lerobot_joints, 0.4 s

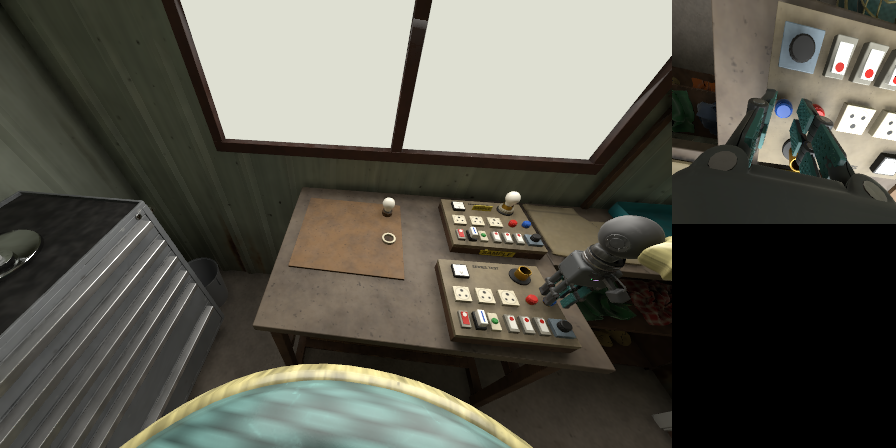R joints 119 85 51 119 87 80 -145, 561 -506 90, 0 0 -100, 3 100 0, 29. Torso joints 640. Base. Camera 131 13 691, 70 12 -71, 17 -99 0
{"j1.pos": 119.0, "j2.pos": 85.0, "j3.pos": 51.4, "j4.pos": 119.3, "j5.pos": 87.4, "j6.pos": 80.1, "j7.pos": -144.8, "grip.pos": 26, "t1.pos": 640.0, "forward.pos": 0.0, "left.pos": 0.0, "turn_left.pos": 0.0}

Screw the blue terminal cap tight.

{"j1.pos": 119.1, "j2.pos": 84.9, "j3.pos": 50.5, "j4.pos": 119.0, "j5.pos": 87.4, "j6.pos": 79.3, "j7.pos": -167.3, "grip.pos": 22, "t1.pos": 640.0, "forward.pos": 0.0, "left.pos": 0.0, "turn_left.pos": 0.0}
